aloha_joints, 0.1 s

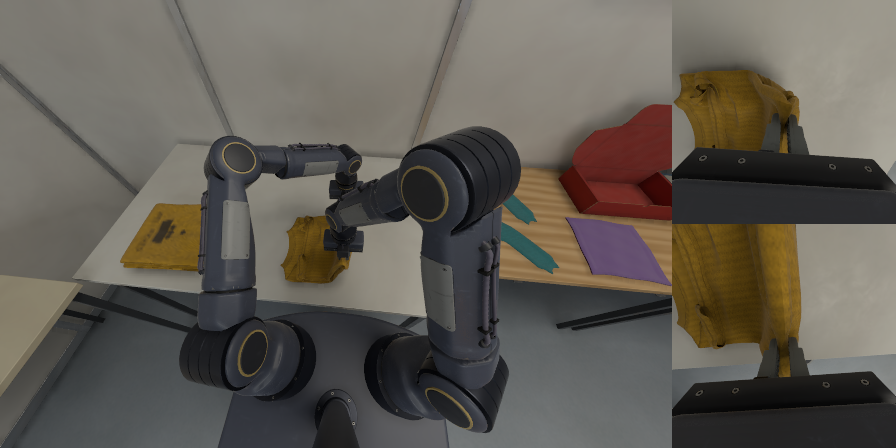R joints -49 48 -16 110 -9 37 43, 360 14 142, -1 -3 -100, 2 -100 3, 12. L joints -2 63 31 74 -51 65 -130, 554 20 142, 1 -3 -100, 2 -100 3, 8. Torso joints 593. Base. Head 6 56. Camera 44 8 795, 55 5 -83, 10 -100 0
[-0.033, 1.108, 0.544, 1.285, -0.894, 1.136, -2.267, 0.08, -0.849, 0.841, -0.282, 1.923, -0.158, 0.638, 0.750, 0.11, 0.593, 0.000, 0.000, 0.000, 0.099, 0.979]

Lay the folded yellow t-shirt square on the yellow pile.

[0.033, 1.052, 0.559, 1.327, -0.877, 1.135, -2.319, 0.04, -0.901, 0.871, -0.269, 1.840, -0.142, 0.723, 0.787, 0.06, 0.593, 0.000, 0.000, 0.000, 0.100, 0.979]
